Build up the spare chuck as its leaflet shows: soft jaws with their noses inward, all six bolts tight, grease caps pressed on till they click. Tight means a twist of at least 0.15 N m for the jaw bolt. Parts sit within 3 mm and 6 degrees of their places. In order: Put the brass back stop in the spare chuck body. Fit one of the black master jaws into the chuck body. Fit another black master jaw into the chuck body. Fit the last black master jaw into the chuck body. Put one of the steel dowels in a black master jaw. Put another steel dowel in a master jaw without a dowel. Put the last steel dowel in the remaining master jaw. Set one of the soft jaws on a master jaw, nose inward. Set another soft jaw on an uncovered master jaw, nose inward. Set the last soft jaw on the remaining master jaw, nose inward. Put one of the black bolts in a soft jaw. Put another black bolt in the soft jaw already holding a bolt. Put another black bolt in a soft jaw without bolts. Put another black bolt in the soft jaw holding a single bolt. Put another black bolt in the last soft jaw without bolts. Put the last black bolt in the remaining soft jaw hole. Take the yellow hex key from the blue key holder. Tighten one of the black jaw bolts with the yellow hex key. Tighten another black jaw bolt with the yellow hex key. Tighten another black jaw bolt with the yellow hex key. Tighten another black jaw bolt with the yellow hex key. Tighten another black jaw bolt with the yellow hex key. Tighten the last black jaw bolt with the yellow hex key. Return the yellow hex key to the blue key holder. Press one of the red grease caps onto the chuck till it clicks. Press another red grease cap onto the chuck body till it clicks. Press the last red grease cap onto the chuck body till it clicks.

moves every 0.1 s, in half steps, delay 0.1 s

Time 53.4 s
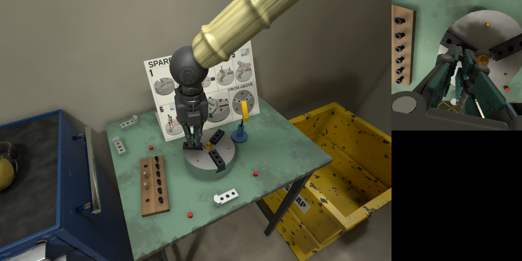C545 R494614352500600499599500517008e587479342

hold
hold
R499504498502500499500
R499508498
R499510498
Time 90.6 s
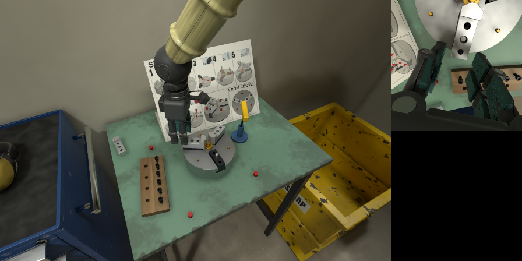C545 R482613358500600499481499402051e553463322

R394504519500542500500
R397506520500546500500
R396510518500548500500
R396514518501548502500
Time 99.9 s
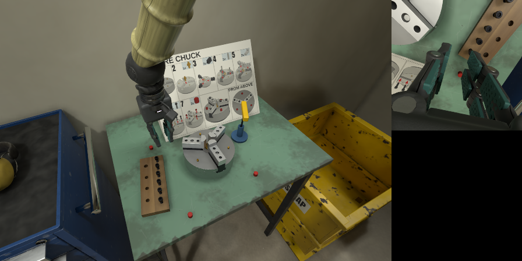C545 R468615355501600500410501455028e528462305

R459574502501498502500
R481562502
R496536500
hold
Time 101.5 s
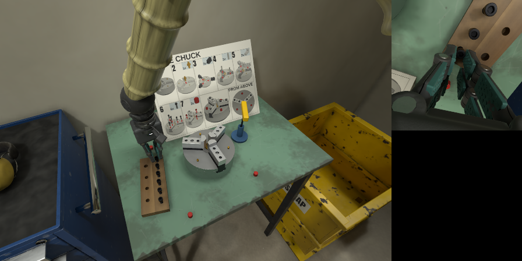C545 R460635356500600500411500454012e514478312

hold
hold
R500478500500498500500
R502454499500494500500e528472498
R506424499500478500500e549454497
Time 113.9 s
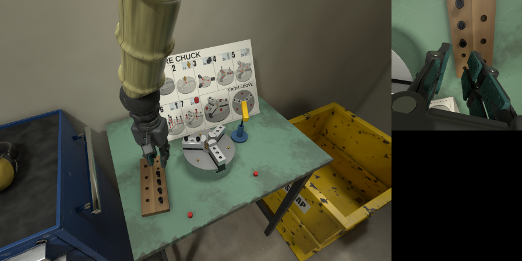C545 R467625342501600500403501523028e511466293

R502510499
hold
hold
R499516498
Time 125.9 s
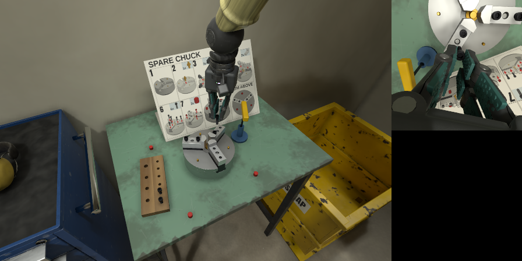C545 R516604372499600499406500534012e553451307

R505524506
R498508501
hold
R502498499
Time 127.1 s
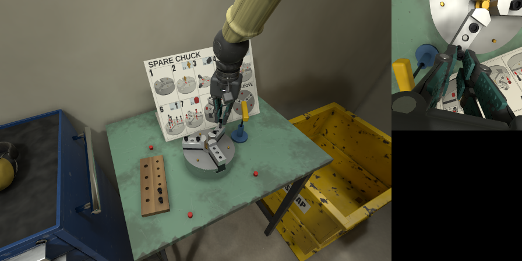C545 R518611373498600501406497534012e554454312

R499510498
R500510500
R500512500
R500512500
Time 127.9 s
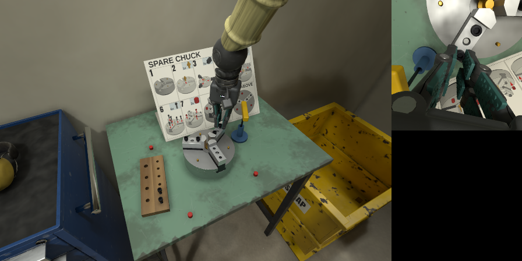C545 R518616373498600501406498534012e553457315

R500500500
hold
hold
hold
hold
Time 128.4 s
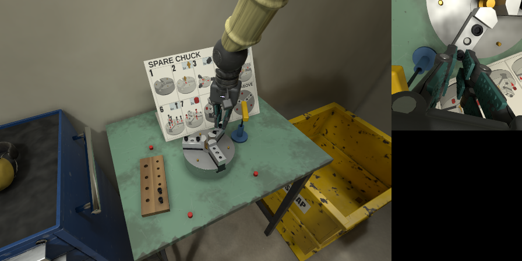C545 R518616373498600501406498534012e554457316

hold
R499500498500500500510
R499500498500500500507
hold
hold
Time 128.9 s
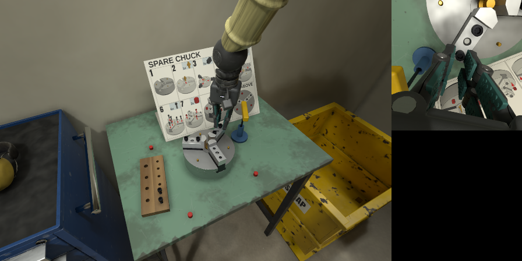C545 R518616373498600501406498534019e554457316

R500498500
R499484498500498500500
R497466495500492500500
R478456473500472500500
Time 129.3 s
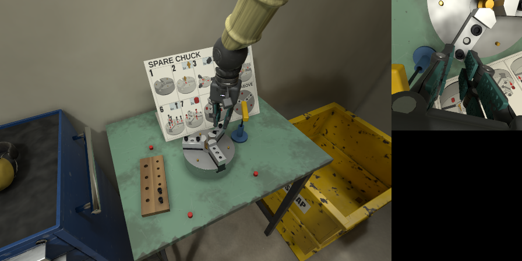C545 R518614373498600501406498533019e554456315

R457460445501450497509
R444472431501432497500
R439488427501420497500
R443498430502416499500
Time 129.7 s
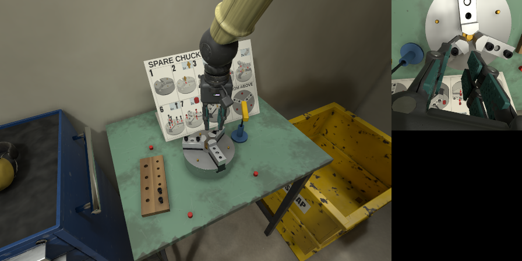C545 R508607361499600500400499492028e556451309

R447502434502416499500
R448502436500416500500e512506516
R450504440499418498500e513512523
R453508442499418498500e508514523
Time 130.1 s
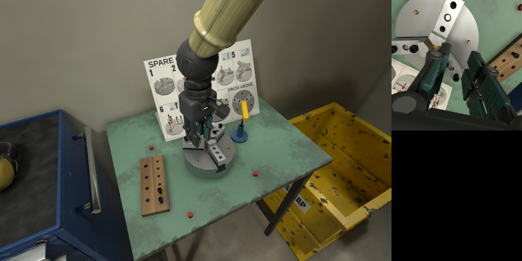C545 R497607347499600500425499434028e557451308

R453508442500416500500e505516524
R453508442500416500500e501518526
R453510442502418499500e496522529
R451514441502418499500e490528531
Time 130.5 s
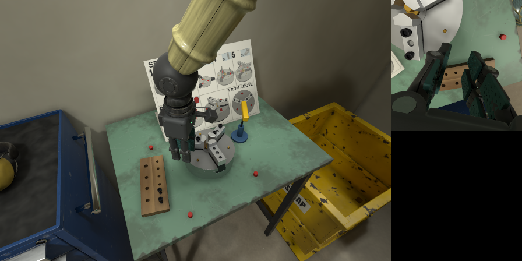C545 R487609335500600500478500402028e557454313

R451518441500416500500e484530532
R451526439500416500500e475536532
R451532437500418500500e466542531
R452548441499420498500e451550532
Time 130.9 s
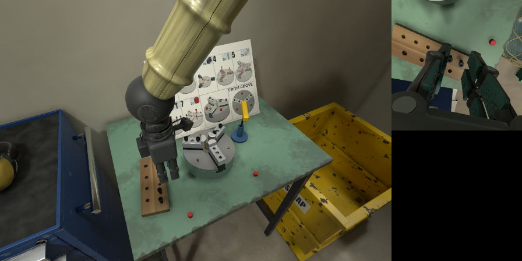C545 R476614322500600500541500409028e553460319

R455562446500422500500e442556532
R466566461498438501500e446554527
R482558480498460501500e461544520
R494536492500480500500e477526513
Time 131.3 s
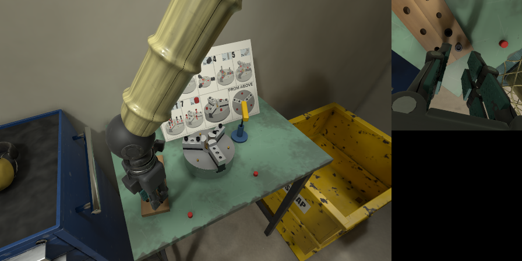C545 R468626312501600499580499441028e541471325

R501512497501492502500
hold
hold
R500518500
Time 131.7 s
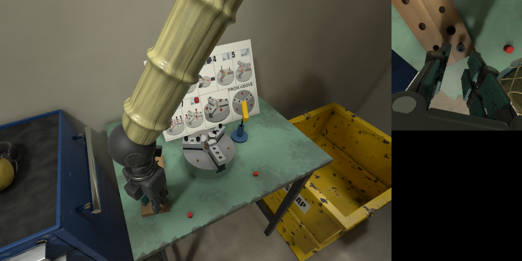C545 R468629311500600500584500446028e538475327

R500534500
R500530500
R500514500
hold
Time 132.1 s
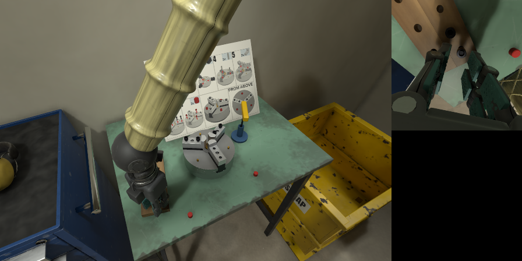C545 R467635312500600500584500446028e535477327

hold
R500500500500500500472
hold
hold
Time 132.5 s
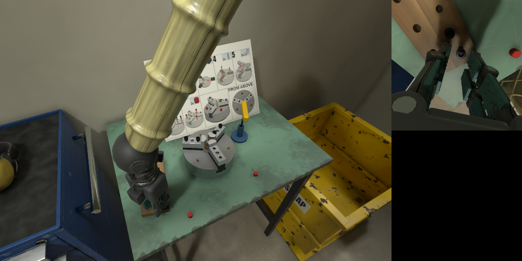C545 R468635311500600500584500446022e534477327

hold
hold
hold
R500480500
R504460503500498500500
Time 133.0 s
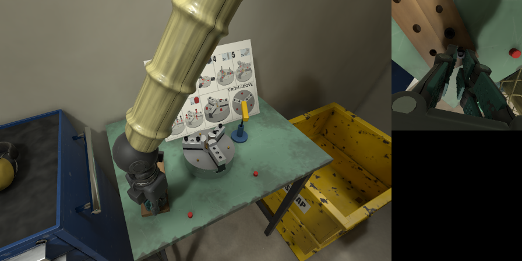C545 R468635311500600500584500446012e534477327

R526444517500484500500
R549440534500470500500
R567442548500458500500e624494544
R576448553501450497500e634504546
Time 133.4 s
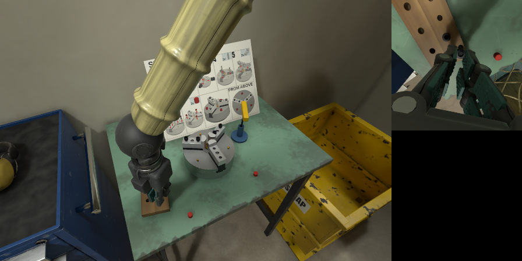C545 R473624315500600500590500456012e548473330

R576454555501444497500
R576458555501442497500
R578460558502442499500
R580462558502442499500
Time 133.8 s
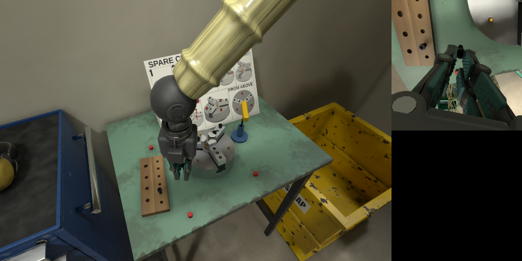C545 R489614327500600500600500495012e578474338

R583466559501446497500e628528515
R577474557501454497500e617532509
R559496545501468497500e580528507
R538514529501482497500
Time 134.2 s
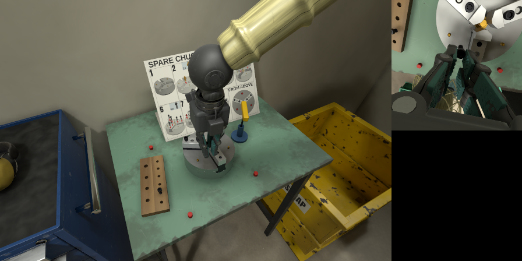C545 R507607339500600499594501534012e606480341

R515514513
hold
hold
hold
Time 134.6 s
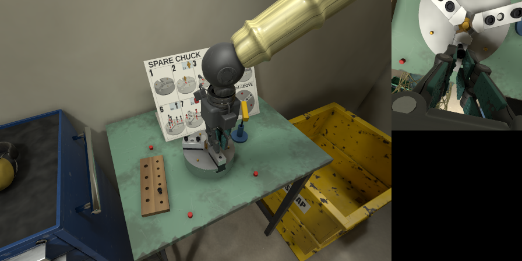C545 R512609343501600499591500542012e611483342

R500500500
R500504500499500503500
R502508499498498505500
R502510499
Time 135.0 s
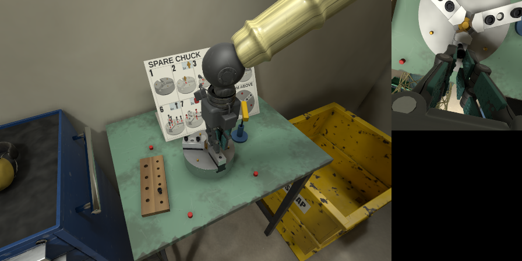C545 R512609343500600499591500542012e612483342

R500510500
R497510499
R499510498
R499510498
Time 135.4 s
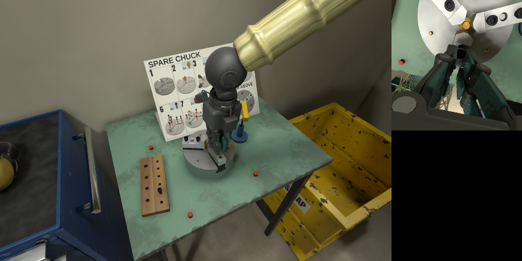C545 R512611343498600498591502542012e612485343

R500512500
R500512500
R499510498
R499510498
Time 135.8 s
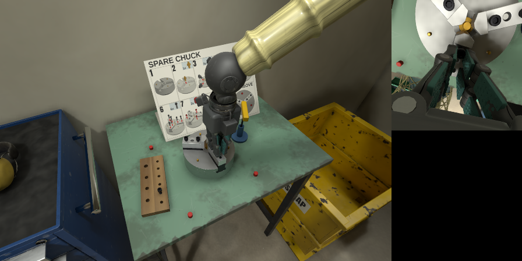C545 R512614343498600498591502542012e611485344

R500512500
R500512500
hold
R500500500
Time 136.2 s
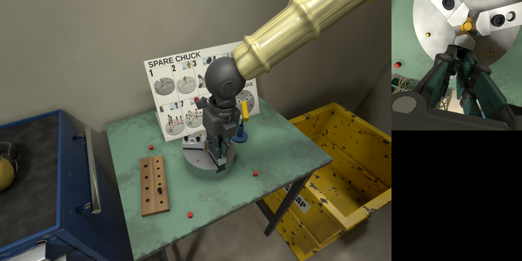C545 R512616343498600499591502542012e610486345

hold
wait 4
R500500500500500500510
R500500500500500500507
hold
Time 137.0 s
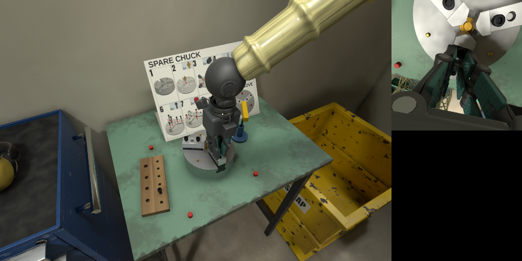C545 R512616343498600499591502542016e610486345

hold
R499496498
R499482498500502500500
R494466496
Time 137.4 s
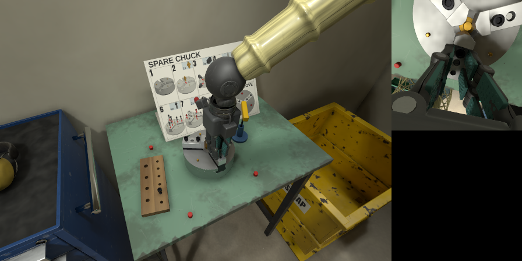C545 R512616343498600498591502542019e610486345

R469462481500504500500
R439468464500506500509
R420486456499508498500e413478499
R414506452499512498500e397486502
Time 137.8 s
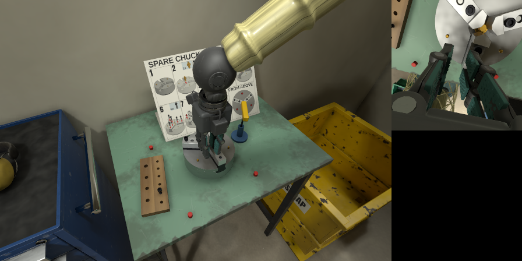C545 R503609338498600499592502539028e605481342

R415518451500514500500e389492499
R418524452500512500500e389496494
R419530454500512500500e391502494
R421538453500512500500e389510494
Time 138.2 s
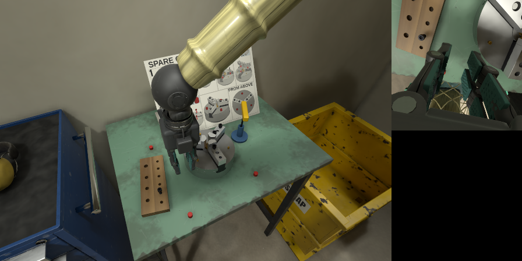C545 R485613328500600499595500530028e581478342

R429550461500512500500e394518495
R437562465500510500500e400526494
R459560477501508502500e426526497
R481550487
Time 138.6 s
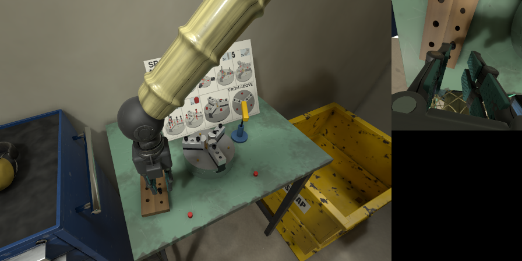C545 R471624320501600499598499522028e557482340

R496528497
R500510500
R500500500500500500500
R500500500
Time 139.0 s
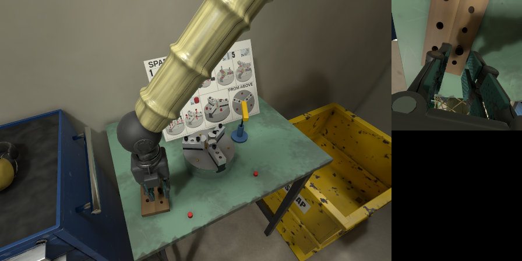C545 R469629319500600500598500521028e551485340

R500502500
R500516500
R499530498
R499528498
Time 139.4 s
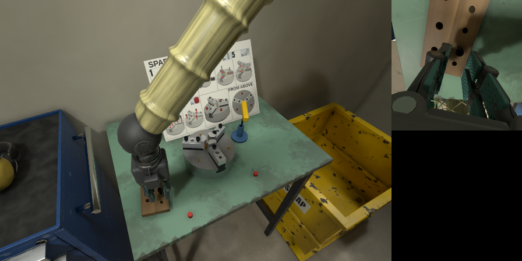C545 R469632319500600500598500521028e550486340

R500516500
hold
hold
R499500498500500500472
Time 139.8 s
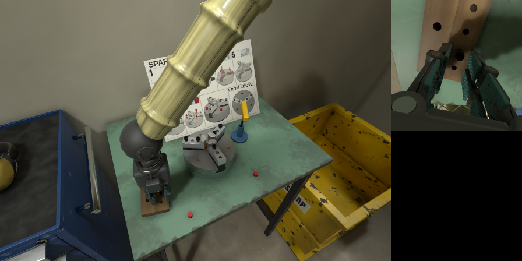C545 R470635319500600500598500521028e548488341

hold
hold
hold
hold
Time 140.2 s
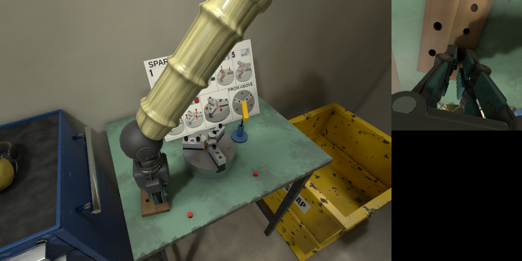C545 R469635319500600500598500521011e547488341

hold
R503478501
R508454503
R536438512500502500500e568466499
R567436521e598464503
